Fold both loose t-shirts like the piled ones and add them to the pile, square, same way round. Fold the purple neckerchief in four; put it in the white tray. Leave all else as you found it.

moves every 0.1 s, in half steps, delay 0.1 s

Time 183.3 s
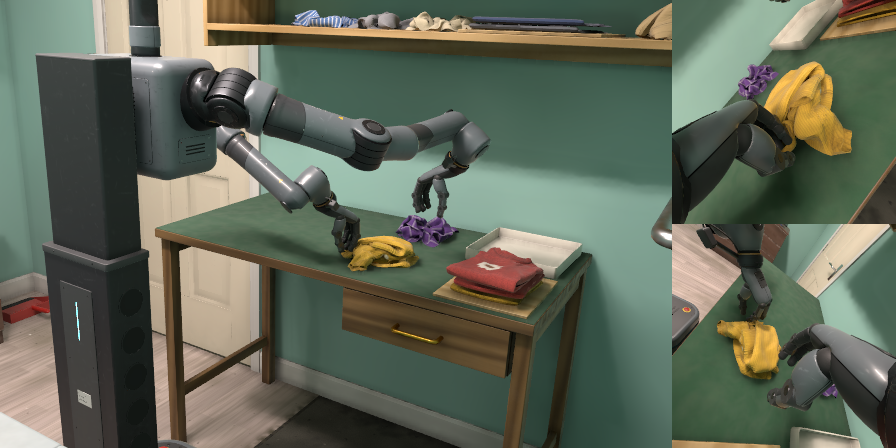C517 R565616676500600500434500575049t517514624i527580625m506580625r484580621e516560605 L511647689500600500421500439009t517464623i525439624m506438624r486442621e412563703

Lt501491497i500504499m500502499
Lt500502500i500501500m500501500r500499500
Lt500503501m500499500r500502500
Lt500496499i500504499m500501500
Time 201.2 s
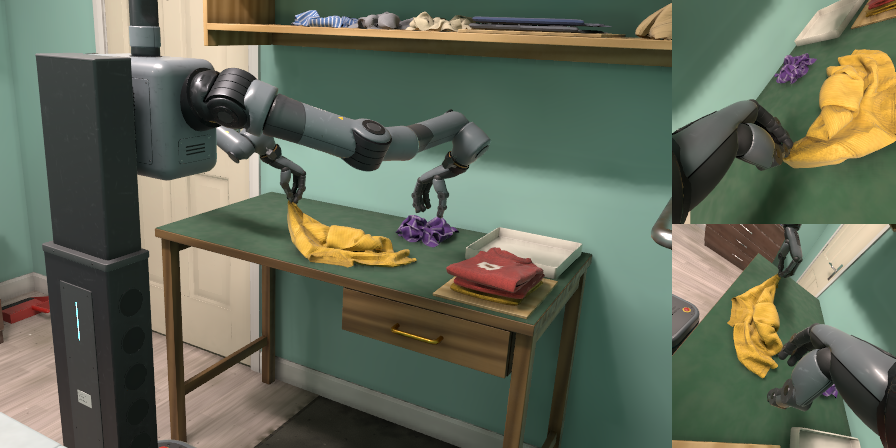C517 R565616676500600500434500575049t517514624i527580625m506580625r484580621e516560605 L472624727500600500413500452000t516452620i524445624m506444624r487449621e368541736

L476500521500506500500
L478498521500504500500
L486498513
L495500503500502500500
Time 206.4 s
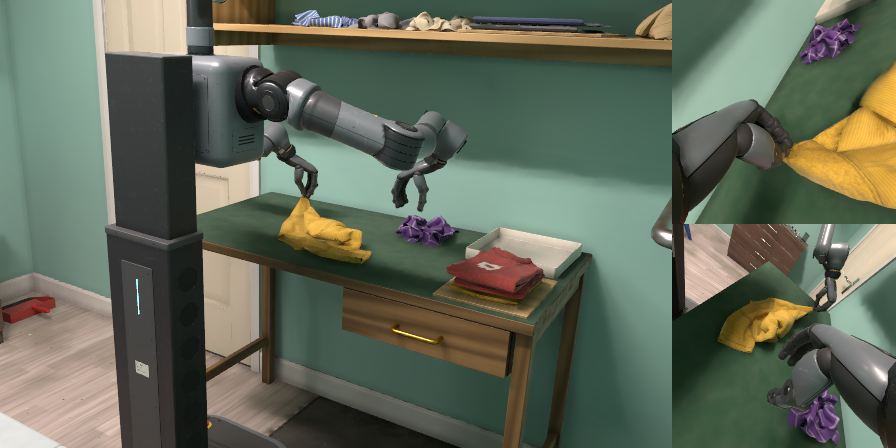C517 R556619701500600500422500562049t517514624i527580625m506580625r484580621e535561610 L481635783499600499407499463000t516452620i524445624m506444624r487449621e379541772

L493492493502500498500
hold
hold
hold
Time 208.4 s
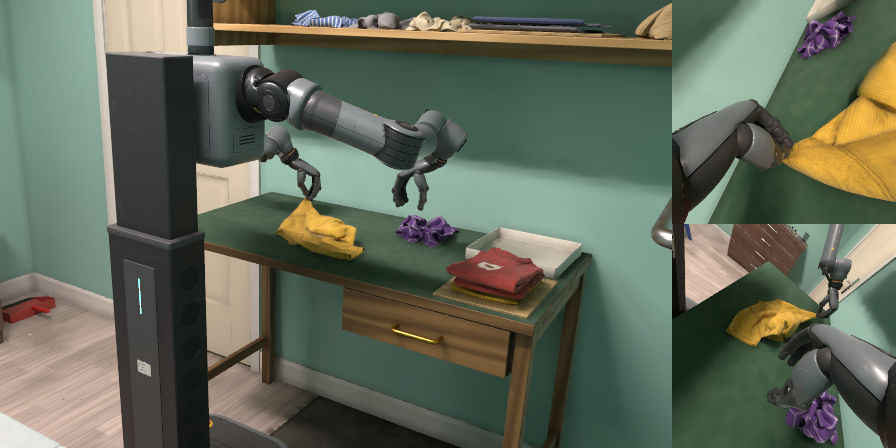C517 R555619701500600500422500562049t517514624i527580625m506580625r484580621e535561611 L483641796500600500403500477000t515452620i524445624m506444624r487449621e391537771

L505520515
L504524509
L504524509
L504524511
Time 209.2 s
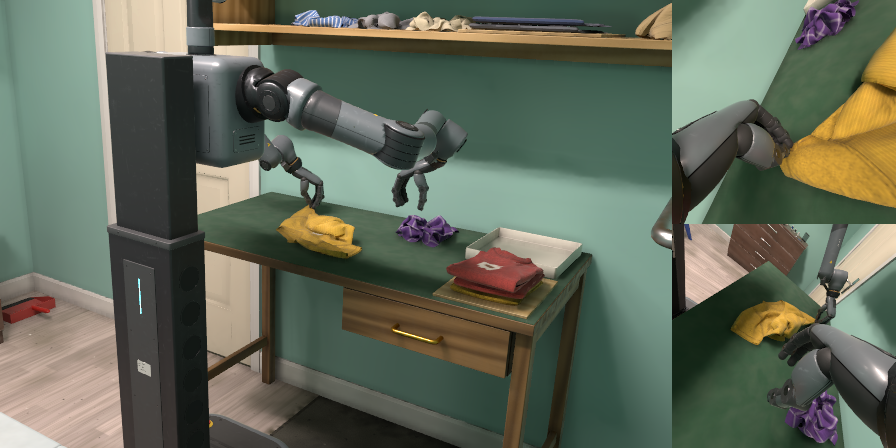C517 R555619701500600500422500562049t517514624i527580625m506580625r484580621e535561611 L485649801500600500402500480000t515452620i524445624m506444624r487450621e403540768

hold
hold
hold
hold
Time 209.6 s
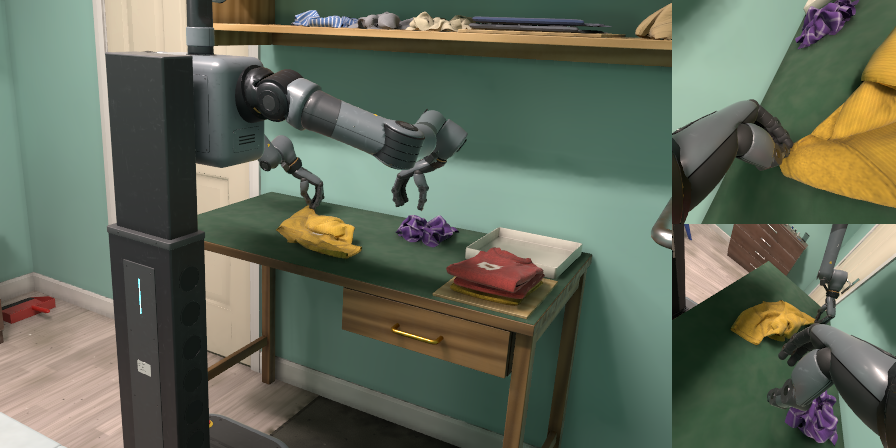C517 R555619701500600500422500562049t517514624i527580625m506580625r484580621e535561611 L485649801500600500402500480000t515452620i524445624m506444624r487450621e403540769

L500498502
hold
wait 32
R496500501500498500500i500499500m500499500r500499500
R480502504500492500500 Lt504483492i499513495m500507497r500499500
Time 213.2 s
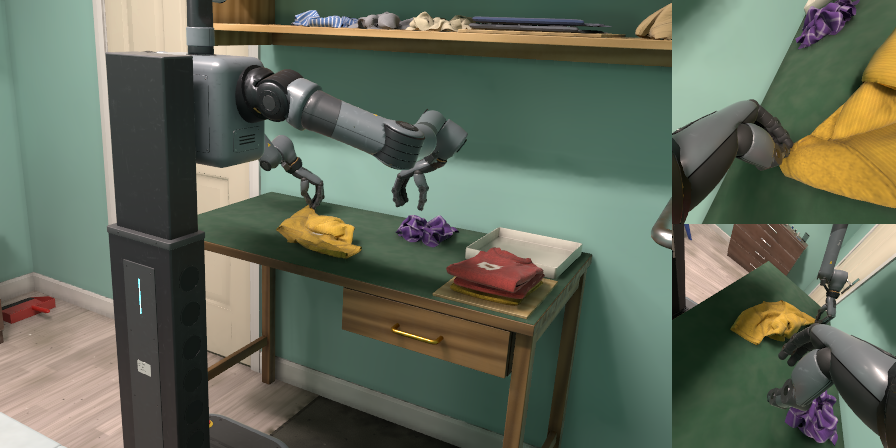C517 R555619701500600500422500562049t517514624i527580625m506580625r484580621e535561611 L485649802500600500402500480000t515452620i524445624m506444624r487449621e404540768

R463504509500486500500t500501500 L500498500t503495498i500506498m500503499r500496500
R455504511500482500500r500499500 L498496500t502513502i501494500m500495500r499490500
R455504511500482500500m500499500r500499500 L498496500t501512503i500497500m500498500r499493500
R455504511500482500500t500505499i500497499m500498499r500499500 L498496500t501519503i501490501m500493500r499492500
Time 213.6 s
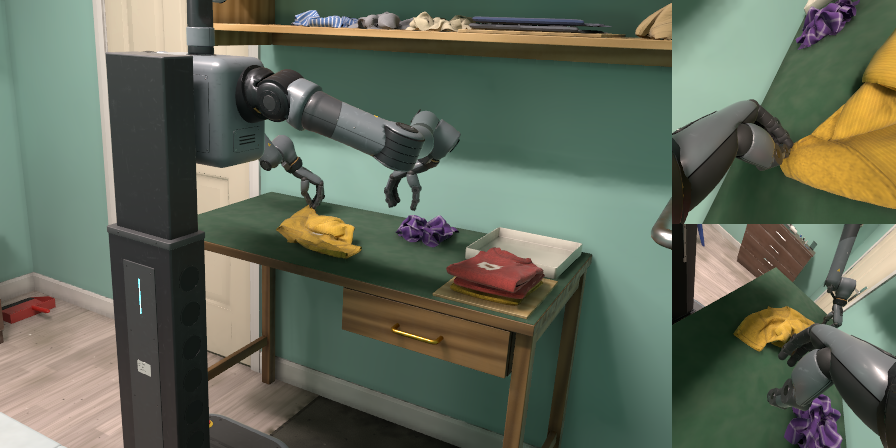C517 R549619702500600500417500555048t517514624i526579625m506579625r485579621e535562612 L486649802500600500402500480000t516454621i524445624m506443625r487445621e404539768

R455504511500482500500t500502500i500498500r500498500 L500496498t500509502i500496501m500497500r500496500
R457504511500480500500t500504500i500498500m500498500 Lt500509500i501492500m500492500r499492500
R455506509500480500500t500500501r500498500 L500496498t500502500i500498500m500498500r500497500
R453506509500482500500t500503500i500498500m500499500 L498494498t500506500i501494500m500493500r499493500
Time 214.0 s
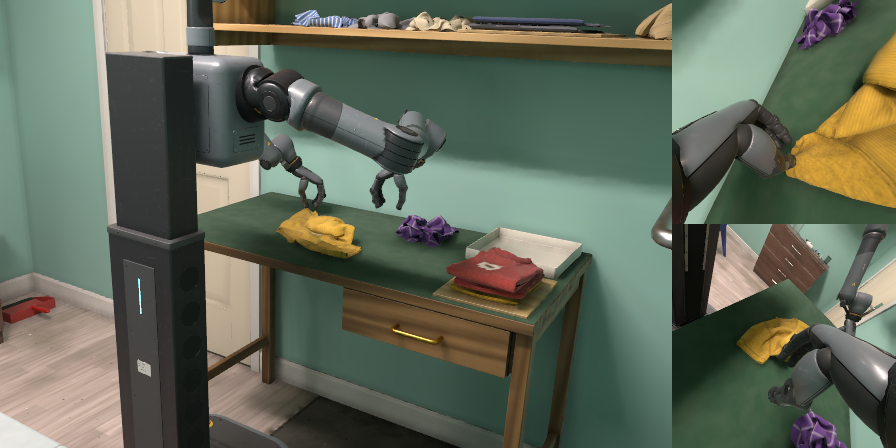C517 R540620704500600500410500543043t517518624i526577625m506577624r485577621e535564614 L485648802500600500402500480017t517470624i525437625m506437624r486437621e403539769

R453506509500482500500t500499500i500499500 L497490496t500502500i500498500m500498500r500498500
R451506510500482500500 L494484491t500507500i501493500m500493500r499493500
R447508511500480500500i500501500 L492478489500498500500t500509500i501492500m500492500r499492500
R445510509500480500500 L489476486500496500500
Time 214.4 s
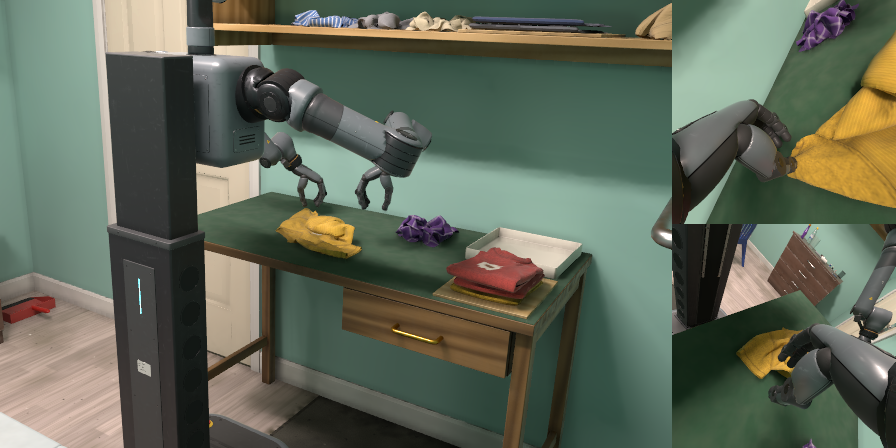C517 R530622707500600500405500530041t517518624i526575625m506576624r485576621e535567617 L485646801500600500402500480027t517475623i525431625m506431625r485431621e401538769

R443512509500480500500 L486472482500496500500
R443510509500480500500 L486472482500496500500
R443510509500480500500 L488470482500496500500
R445512509500482500500 L486474480498496500500
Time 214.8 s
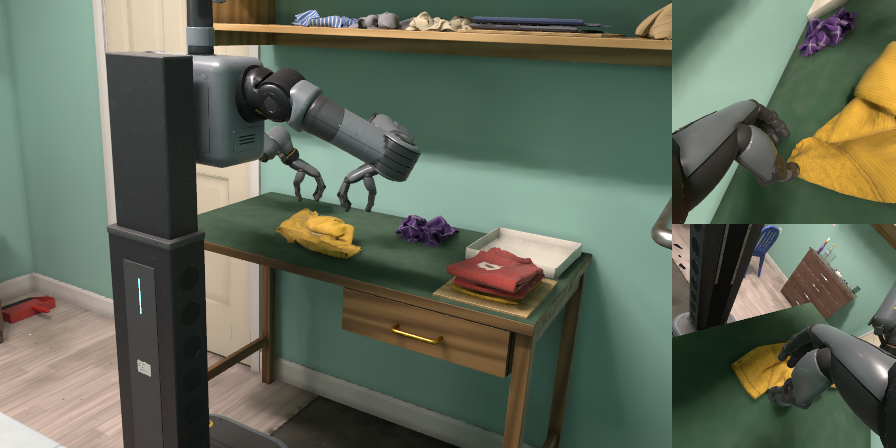C517 R518624709500600500401500515042t517517624i526576625m506576624r485576621e534570621 L483640798500600501403500477042t517482623i526425625m506424625r485424621e392537771

R447514511500482500500 L485478476
R449514510500482500500 L482484473500496500500
R449514512500484500500 L477490468500496500500
R451516512500484500500 L473494465500496500500
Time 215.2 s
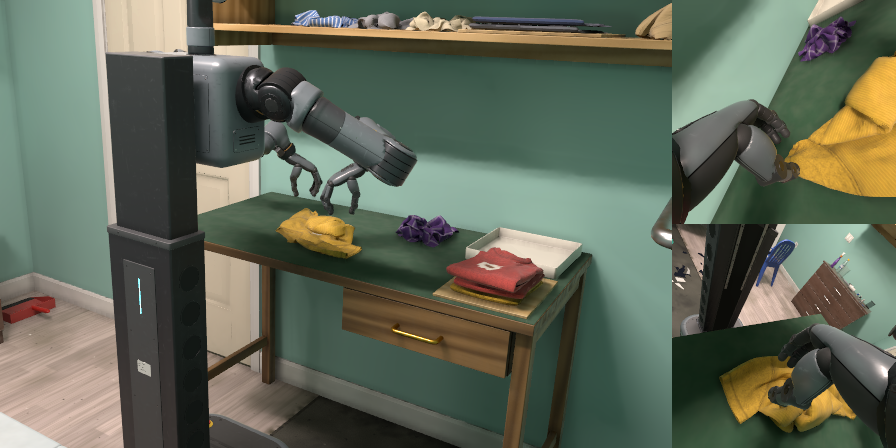C517 R506627711500600500400500501042t517517624i526576625m506576624r485576621e533574627 L480635793500600500403500474042t517483624i526425625m506424625r485424621e384536772

R453518511500484500500 L474496462500496500500
R455516511500486500500 L474498462500496500500
R455516511500486500500 L474498460500496498500
R457518511500486500500 L474498460498494498500
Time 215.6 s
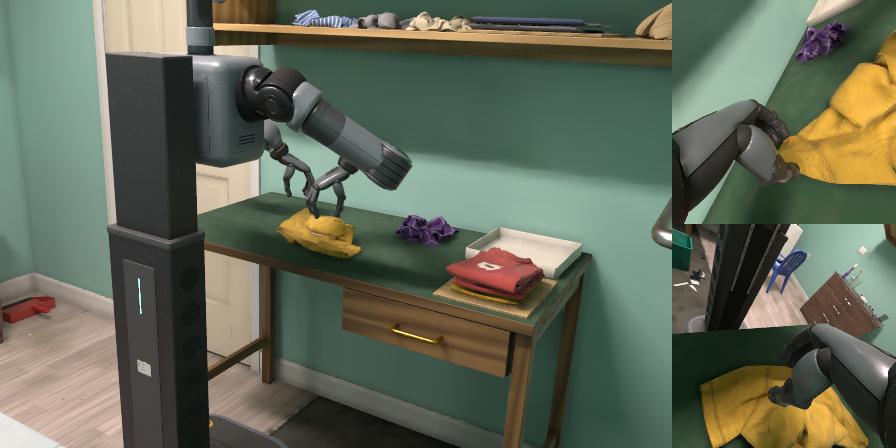C517 R496631713501600500401501489042t517517624i526576625m506576624r485576621e531578633 L474634785500600501404500471042t517483624i526425625m506424625r485424621e374539772

R459516510500486500500 L474498464
R473510507 L484498479500498500500
hold
L502500498
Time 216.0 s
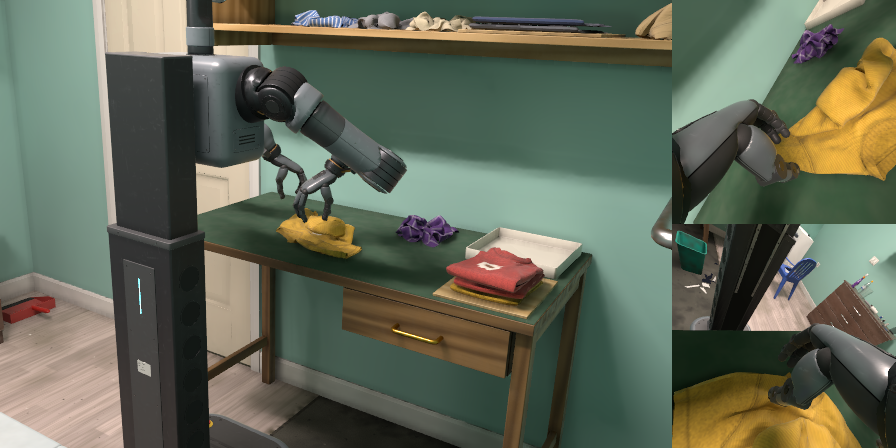C517 R488634715501600500402501480042t517517624i526576625m506576624r485576621e529581638 L469634778501600500405501468042t517483624i526425625m506424625r485424621e367541771

hold
hold
hold
hold
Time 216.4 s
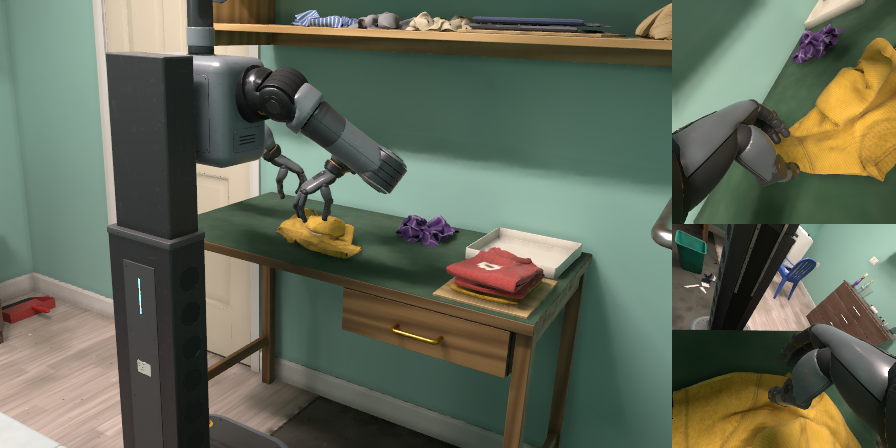C517 R488634715500600500402500481042t517517624i526576625m506576624r485576621e529581638 L470634778500600500405501468042t517483624i526425625m506424625r485424621e367541771

hold
R500500502
hold
hold
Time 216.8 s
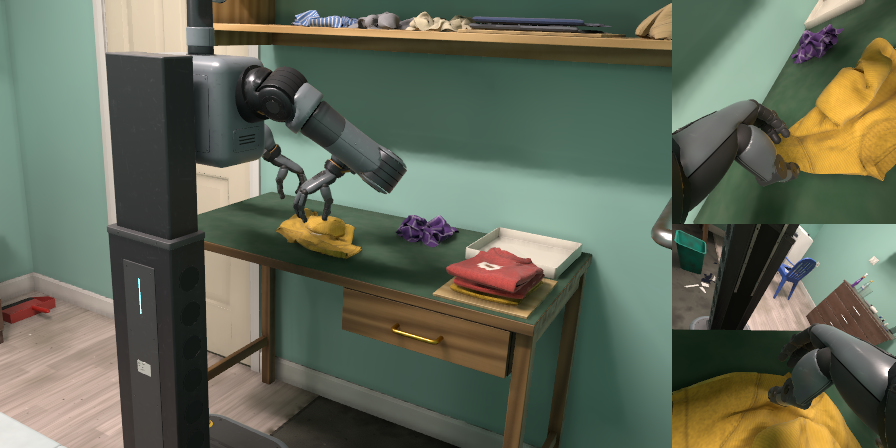C517 R488634716500600500402500481042t517517624i526576625m506576624r485576621e529581638 L470634778500600500405501468042t517483624i526425625m506424625r485424621e367541771

hold
R500504498 L498504500
R500518498e504514499 L498516500e504510501
R500534500e504532501 L500534498e504528501
R500544500e500544502 L500546498e502544502
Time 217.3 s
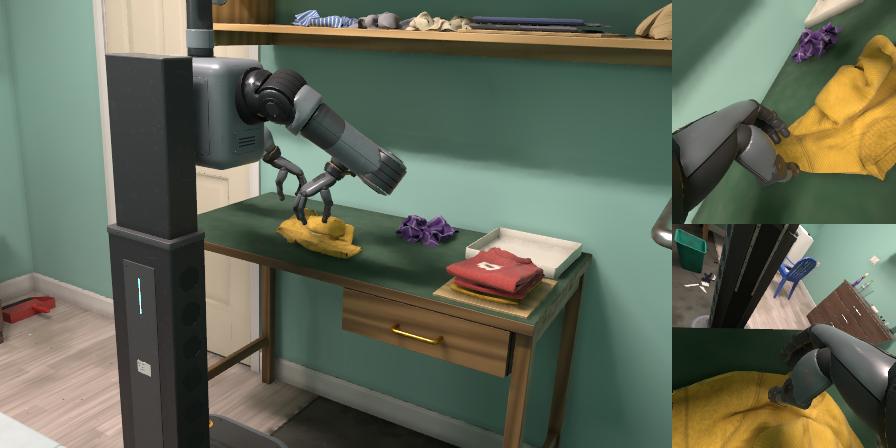C517 R488637715501600500402501481042t517517624i526576625m506576624r485576621e529582638 L469636778501600500405501468042t517483624i526425625m506424625r485424621e368542771

R498548500e498544500 L500548500e502548500
R498546500e498542500 L498544500e502544500
R498532500e502538500 L498534500e500534500
R500514498e502524500 L498516500e500518500
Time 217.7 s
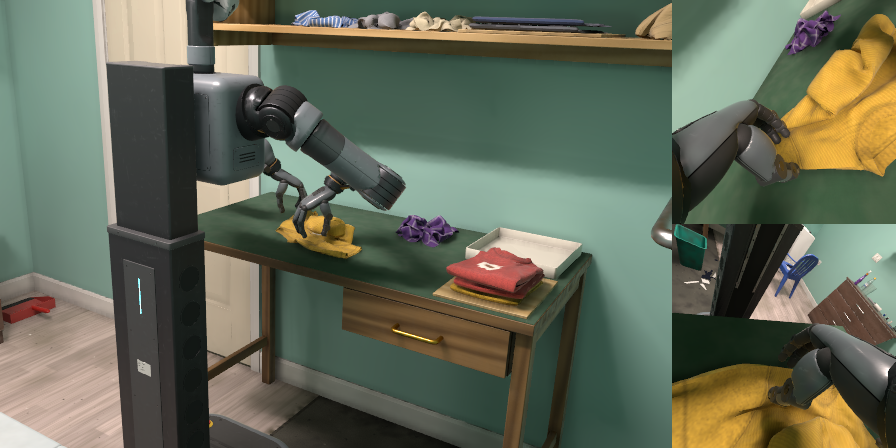C517 R488647716500600500402500481042t517517624i526576625m506576624r485576621e529591638 L469646778500600500405500468042t517483624i526425625m506424625r485424621e368552771

Le500508500
R500500500
hold
hold
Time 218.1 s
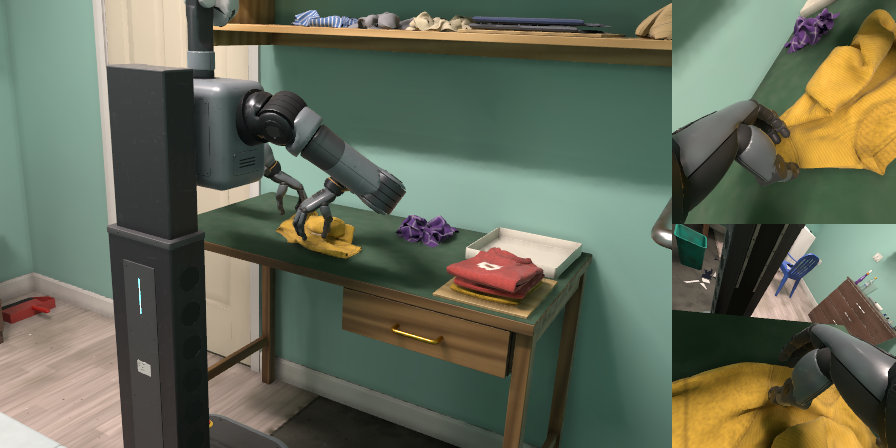C517 R488648716500600500402500481042t517517624i526576625m506576624r485576621e530594638 L469647778501600500405501468042t517483624i526425625m506424625r485424621e368554771

R498508500 L504510499
R498514498 L508518498
R498518498 L510520498
R498516498 L508518498
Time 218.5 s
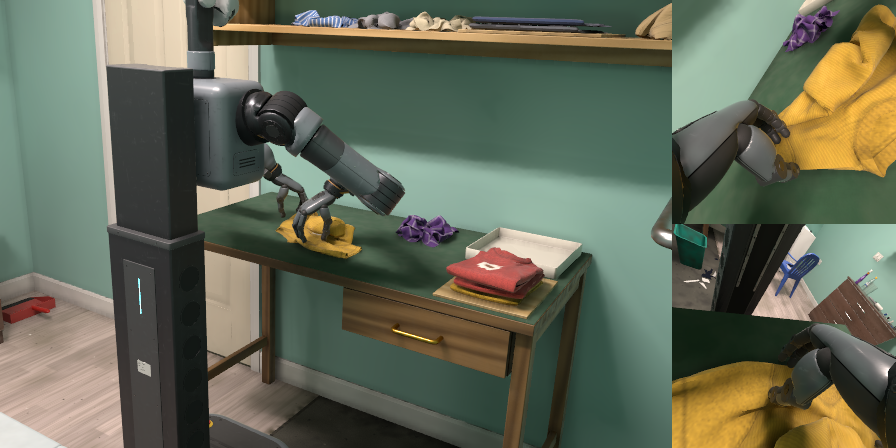C517 R488650716500600500402500481042t517517624i526576625m506576624r485576621e529595638 L470650778500600500405500468042t517483624i526425625m506424625r485424621e369556771

R498510498 L505512497
L502504500
hold
R498500500
hold
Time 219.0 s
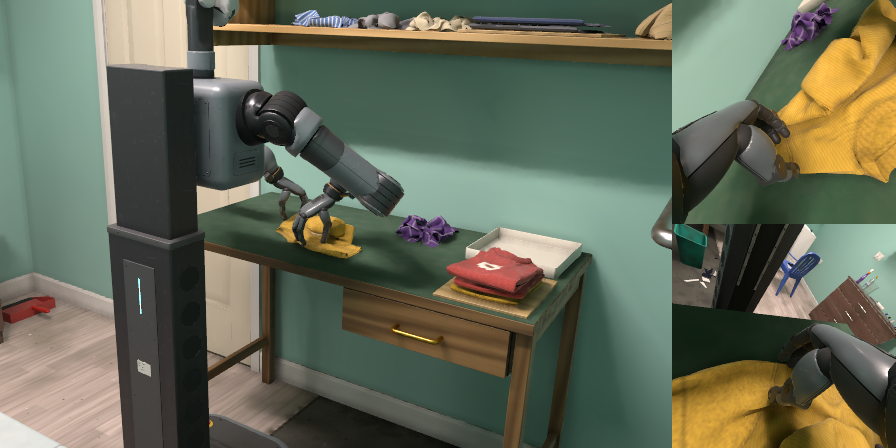C517 R488652715500600500402500481042t517517624i526576625m506576624r485576621e529595638 L472652777500600500405501468042t517483624i526425625m506424625r485424621e370558771

R500502500 L498502500
R500506500 L498506500
R500510500 L500510500
R498512500 L500512500
R498512500 L500512500
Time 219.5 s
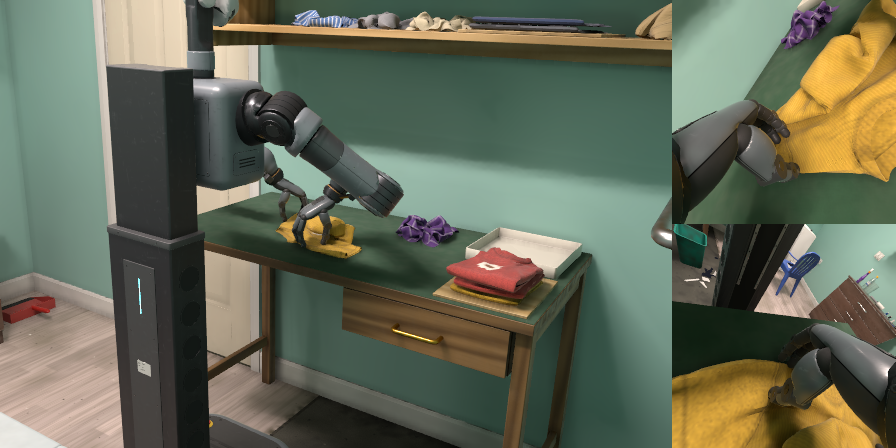C517 R488653715501600500402501481042t517517624i526576625m506576624r485576621e528596638 L472653778501600500405501468042t517483624i526425625m506424624r485424621e370559771

R500508500
R500504500 L498506498i500499500
Rm500501501 Lm500499501
hold
Rt500501500r500497500 Lt500499500r500503500
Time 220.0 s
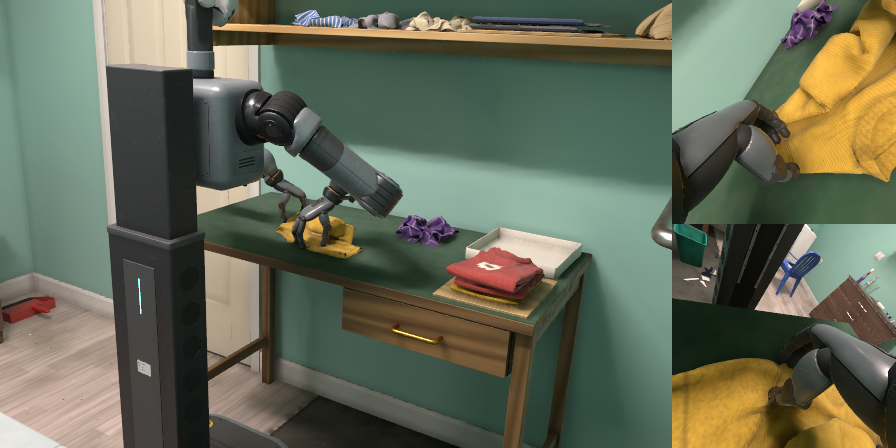C517 R488654715500600500402500481042t517517624i526576625m506575624r485576621e528596638 L472654778501600501405501468042t517483623i526425624m506425624r485424621e370560771

Rt501509499i500496499m500499500r501494500 Lt500492499i500503500m500501500r501506500
Rt501516498i499492499m500497500 Lt501485498i499507499m500503499
Rt501520496i499489498m500495499 Lt501482496i499510498m500505499
R500504500500500500500t501517495i499490498m500493499r500497500 Lt502483496i499511498m500507499r500503500
Rt501509497m500493499r500495500 Lt501490498r500503500
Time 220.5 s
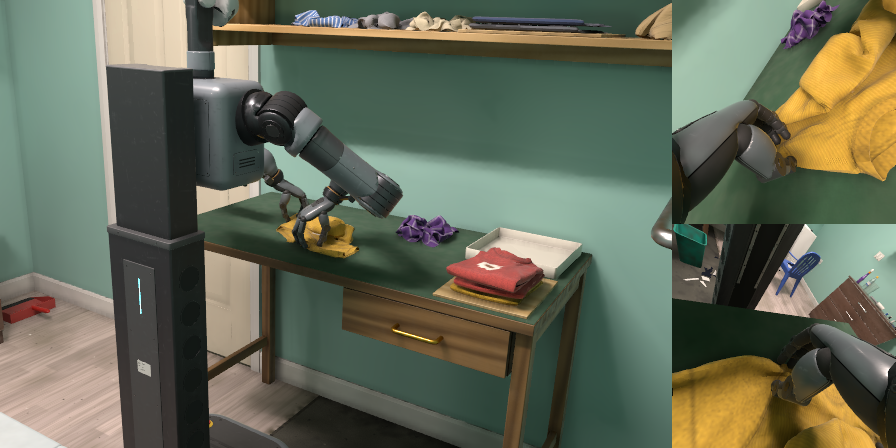C517 R488654715500600500402500481024t517531622i526569624m506573624r485571621e528596638 L472654778501600501405501468025t517470622i526431624m506427624r485430621e370560771

Rt500500501i500499500m500496500 Lt500498500i500503500m500505500r500504500
Rt499495503i500501502r500496500 Lt499504502i500500501r500504500
Rt499494503i500502502m500499501r500497500 Lt499506502i500499501r500504500
Rt500497501i500500501m500498501r500497500 Lm500502501r500503500
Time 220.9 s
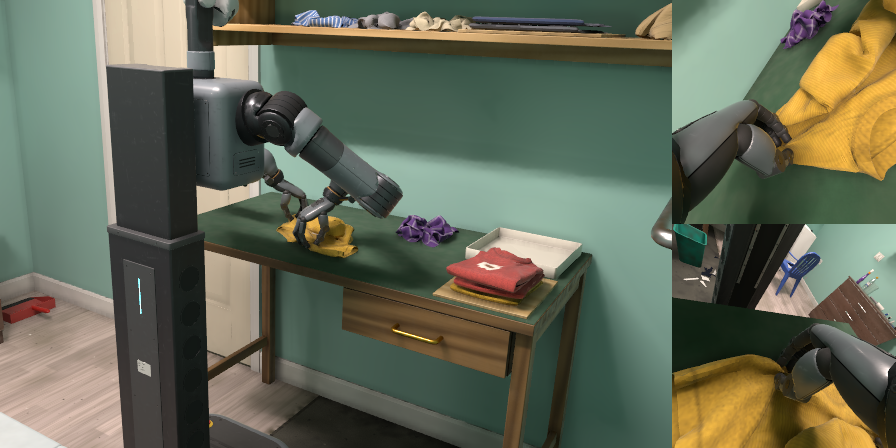C517 R488654715500600501402500481013t518536621i525564623m506568623r486566621e528596638 L472654777501600501405501468012t518462620i525437623m506432623r486434621e370560771

Rm500497501r500496500 Lt500504502r500503500
Rt500501500i500498499 Lt500501500m500502500
Rm500497500 Lt500494499i500503500m500504500r500502500
Rt500504499i500497499m500497499 Lt501488497i499507499m500506499
Rt501510497i499494499m500495499r500499500 Lt502481493i499511497m500508498
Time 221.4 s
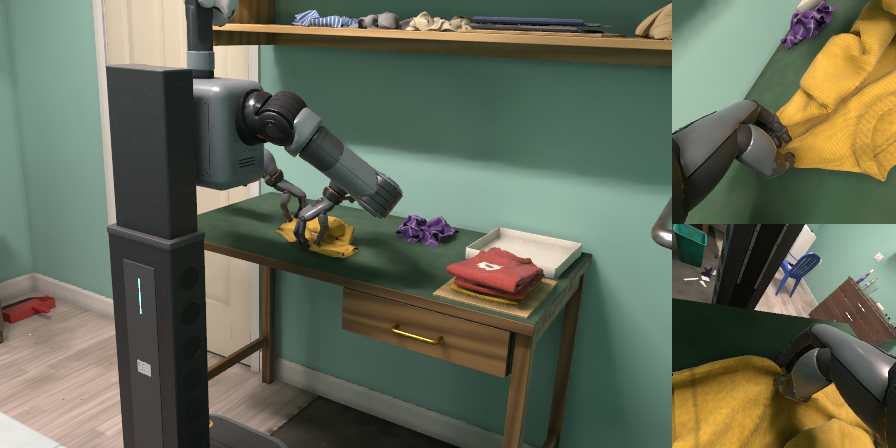C517 R487654715500600501402500480013t517535622i525563623m506566624r486562621e528596638 L472654777501600501405501469014t517466622i525437624m506433624r486438621e370560771

Rt502518493i499490497m500493498 Lt502482493i499512496m500508498r500502500
Rt502519492i499488497m500493498r500498500 Lm500507498r500503500
Rt502517492i499489496m500493498r500497500 Lt502486494i499511496m500506498
Ri499488496 Lt502484493i499513495m500507498r500503500
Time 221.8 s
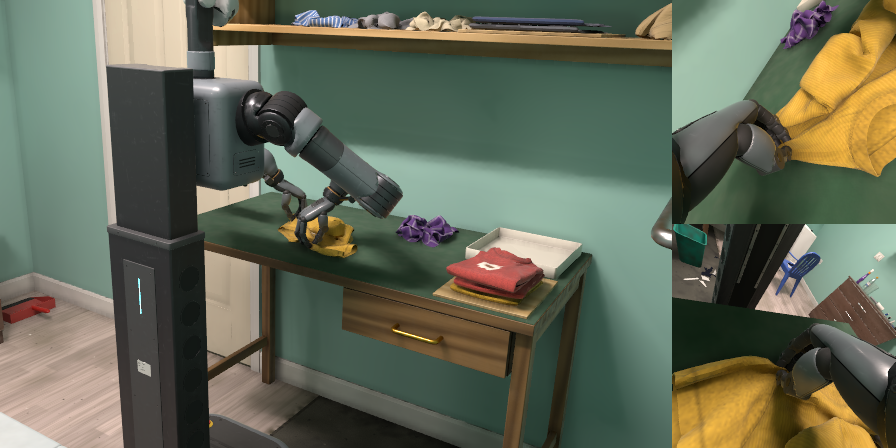C517 R488654715500600501402500481000t518543619i525559623m506560623r486561621e528596638 L472654777501600501405501468000t518456620i525441623m506439623r486440621e370560771

Rt503517492i499487495m500494498r500497500 Li499514495
Lt502483492m500507498r500502500
Rt503518492m500494498r500497499 Lt503482492i499515495m500507498r500502500
Ri499486495 Lt503481491i499515494
Rt503518492m500493498 Li499516494m500507497
Rt503519491r500498500 Lm500508497r500501500
Ri499485494 Lr500501500
Rm500493497r500498500 Lt503480490
Li499517493r500501500
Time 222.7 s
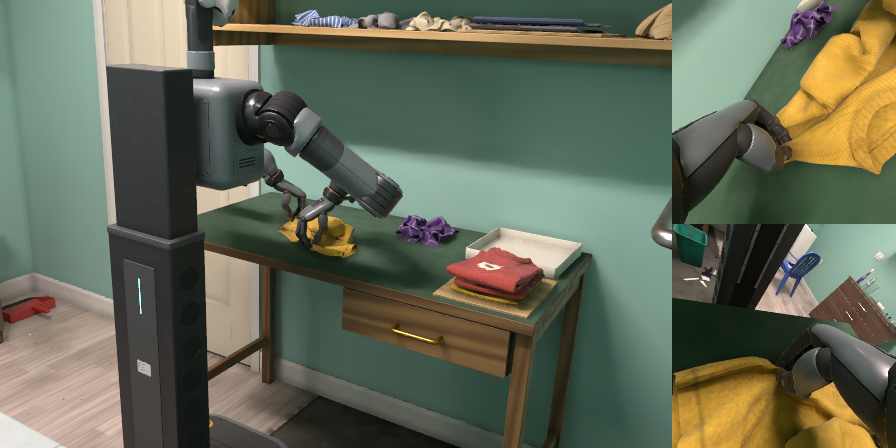C517 R488654715500600501402500481000t517544620i525558624m506558623r487555621e528596638 L472654777501600501405501469000t518456620i525441624m506442623r487445621e370560771

Lm500508497
Ri499485494
Rt503520490
Lr500501500
R500498500 L496504501t503479490
R498486500 L496490501498502502500
R495472503500502500500i499485494 L495476503498504502500
R493464504500504500500m500493497 L496466503m500508497
R492462502500506500500 L496462503500504500500
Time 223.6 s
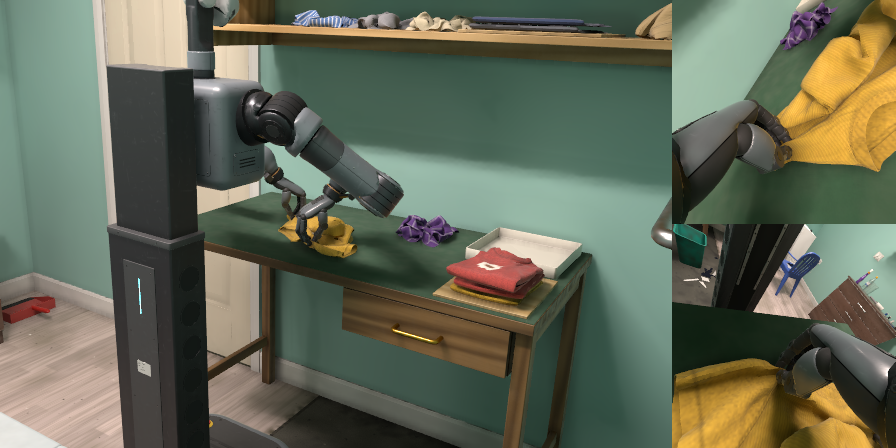C517 R487651716500600500402500481000t517544620i524558624m506558623r487554621e529596638 L471652778500600500405500470000t518456621i525441624m506442624r487447621e370557771

R492462502i499485494 L496462503500506500500
R495464503500504502500 L496464503t503479490i499518493m500508496
R495464503500504502500r500499500e504496499 L496464503500504502500e502458500
R494468501498504500500e506494501 L496468503498504502500r500501500
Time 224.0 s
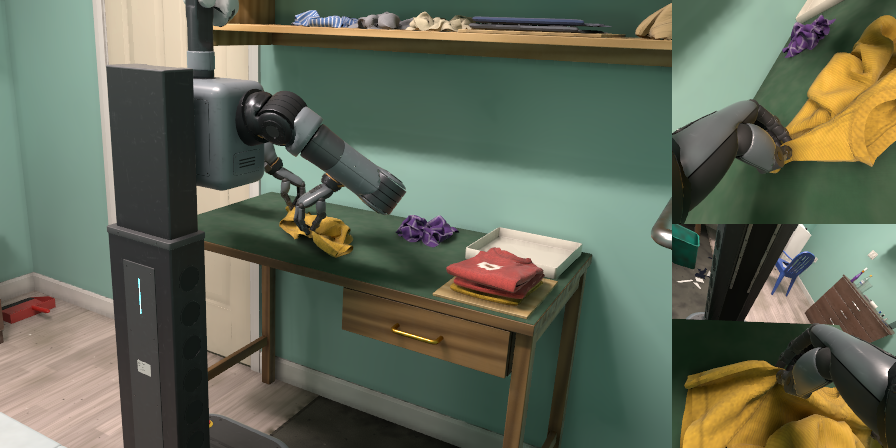C517 R486643716500600501401500484000t517544620i524558624m506558623r487554621e530594638 L471644778500600500404500473000t518456621i525441624m506442624r487447621e369550771

R496480501m500492498 L498478502t503478489m500509496
R498494500500502500500
Rt504521490i499484494
Rr500499500
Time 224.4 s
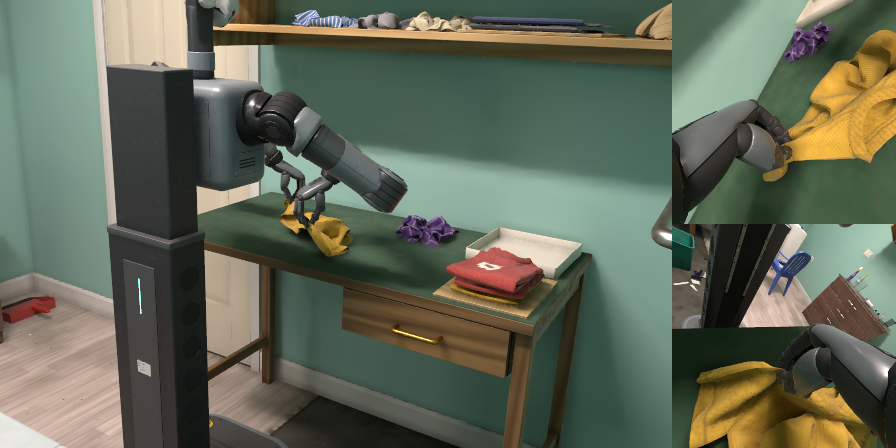C517 R485639717500600500401500487000t517543620i524557624m506557624r487554621e531593638 L470639779499600499403499474000t517456621i525442624m506443624r487448621e369545771

Rt504522490
Ri499484493m500492496
Rt504523489r500499500
Ri499483493m500491496
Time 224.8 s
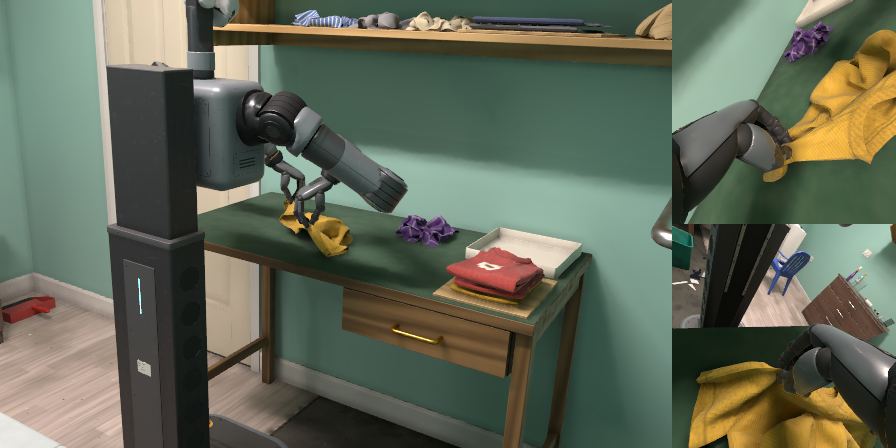C517 R485639717500600500401500487000t517543621i524557624m506557624r487553621e531593638 L470639779499600499403499474000t517456621i525442624m506443624r487448621e369545771

hold
Rr500499500
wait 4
R489484504500504502500 L495484505504504497500
R477468509501508504500 L492468512504506497500
R471460510501510504500 L489460515504506497500
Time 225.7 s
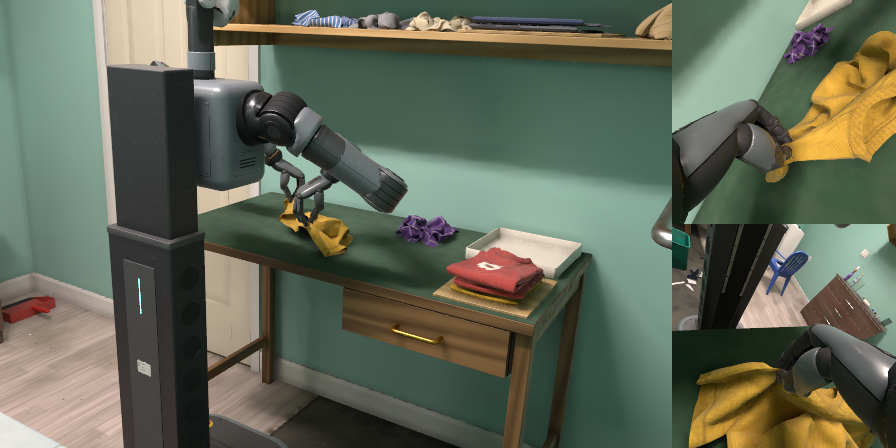C517 R484637717499600500401499489000t517543621i524557624m506557624r487552621e531593638 L470637780500600501403501476000t517456621i525442624m506443624r487448621e369544771

R472460512499510504500 L489460515504506497500
R472460512499510504500 L491460514504506499500
R474460511501510504500 L491462514504506499500
R474462511501510504500 L491460514505506497500
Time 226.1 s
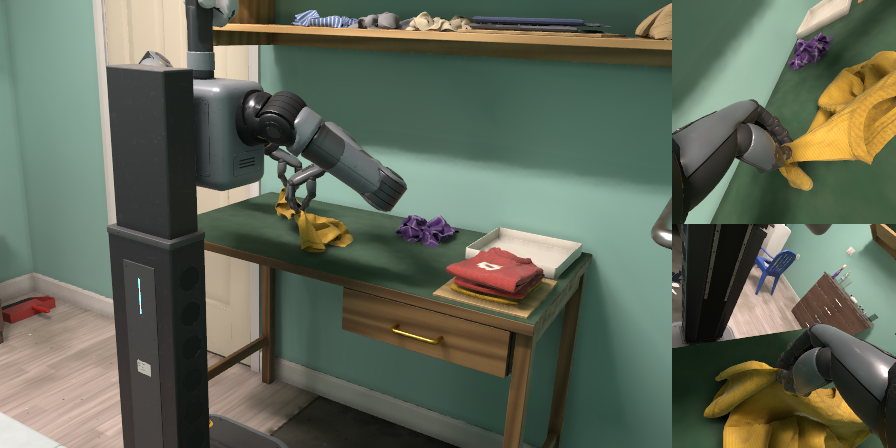C517 R478628720496600500400496496000t517543621i524557624m506557624r487552621e531593641 L468629783502600503402502481000t517456621i524442624m506443624r487448621e366537770

R474462511499510504500 L490460512504506497500
R472462512499510504500 L491460514504506499500e496458489
R472462512501510504500 L491462516504506499500e498458488
R472464512501510504500 L489464516504506497500e493464487
